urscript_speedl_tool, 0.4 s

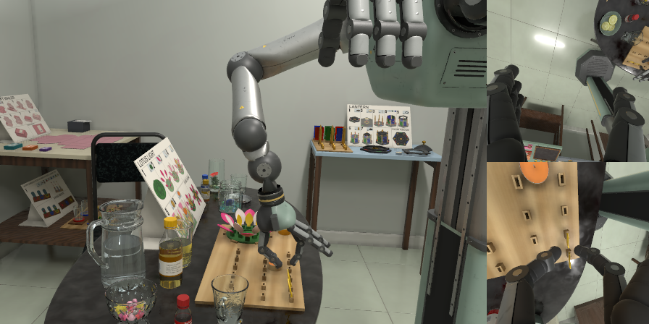R 114 444 919, 25 97 -2, 96 -25 -8, 17, tips 0 -18 145, 23 102 129, 0 17 147, -23 102 129. L 106 -19 426, 0 100 0, -13 0 99, 126, tips 0 76 145, 23 -74 147, 0 -74 147, -23 -74 147. Base. Camera 530, 1 22 98, 100 -3 0

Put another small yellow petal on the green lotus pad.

speedl(in_tool([0.002, 0.003, 0.049, 0.00, 0.01, -0.02]), a=5) # right
rq_move(220) # right
set_thumb([0.000, 0.000, 0.000]) # right
set_index([0.000, 0.000, 0.000]) # right
set_middle([0.000, 0.000, 0.000]) # right
set_ring([0.000, 0.000, 0.000]) # right
speedl(in_tool([0.000, 0.000, 0.000, 0.00, 0.00, 0.00]), a=5) # left
rq_move(0) # left
set_thumb([0.000, 0.000, 0.000]) # left
set_index([0.000, 0.000, 0.000]) # left
set_middle([0.000, 0.000, 0.000]) # left
set_ring([0.000, 0.000, 0.000]) # left
set_base([0.000, 0.000, 0.000])
